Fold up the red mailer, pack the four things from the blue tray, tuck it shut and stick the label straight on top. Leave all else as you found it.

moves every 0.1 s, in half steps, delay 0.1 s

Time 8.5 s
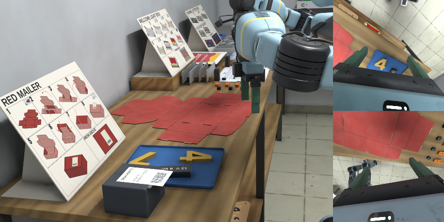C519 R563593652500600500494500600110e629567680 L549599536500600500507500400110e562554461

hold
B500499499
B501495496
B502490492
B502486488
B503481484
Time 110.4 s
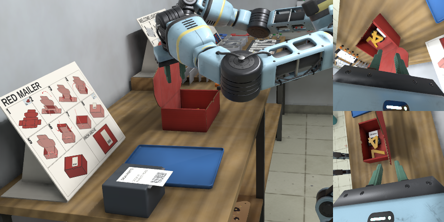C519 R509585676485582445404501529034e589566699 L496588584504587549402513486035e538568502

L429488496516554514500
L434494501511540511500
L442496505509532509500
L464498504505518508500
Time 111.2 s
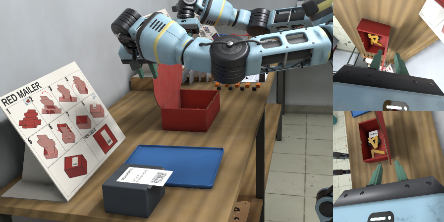C519 R509585676485582445404501529034e589566699 L479585584518581555405501530035e534562518

R491550477500500502500 L516546534500498502500e503528494
R488564469 L519556540500496502500e505534491
R491556473500502502500 L518550534500496502500
R496534482 L512530521
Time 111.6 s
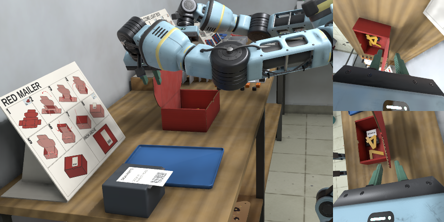C519 R507596671484582445404501529034e590573697 L482594590516582555404500528035e535569517

L505510508
hold
R500500500500500500466 L500500500500500500465
hold
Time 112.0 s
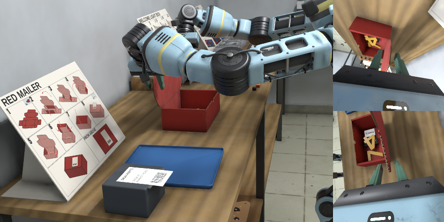C519 R506598669483582445404500530034e590574697 L483597592516582555404500528035e535569517

hold
hold
hold
hold
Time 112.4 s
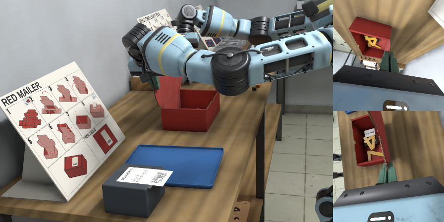C519 R506598669483582445404500530002e590574697 L483597592516582555404500527002e535569517

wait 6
R509500495500522502500 L510502499502478502500
R519500490500544504500e556536548 L522502498502456504500
R528500485501554506500 L532502498502446504500
R530500481499556506500 L534502500504444504500
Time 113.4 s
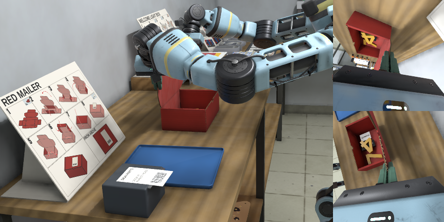C519 R510598668467582453416497554002e599580705 L487597591498581558400497501002e538574505

R528504479498558504500 L533504504504444504500
R524504477496558504500 L533504506504442504500
R521506475497558506500 L533504510507442505500
R521506471497558508500 L532506513509444505500
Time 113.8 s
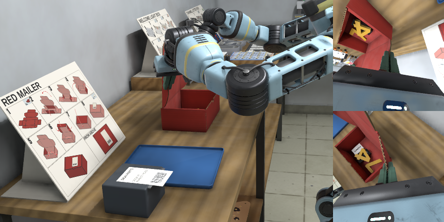C519 R515599664445579472447493585002e609586710 L493597592469578554409494458002e543577496

R519508472495558511500 L530508515511444507500
R515510470495556513500 L530508517511444507500
R513510470493556513500 L528510519513446509500
R511512469492556515500 L527510521515446508500
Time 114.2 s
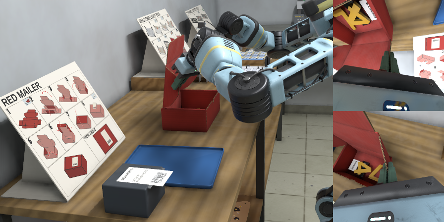C519 R518600658430572498489492599002e609593706 L500599595443571541436493424002e543583499

R507512469490556517500 L523512524517446508500e496534557
R505514469488554517500 L521512524519446508500
R505516471488550519500 L519516522519450512500
R505520473491546525500 L520518520520456516500
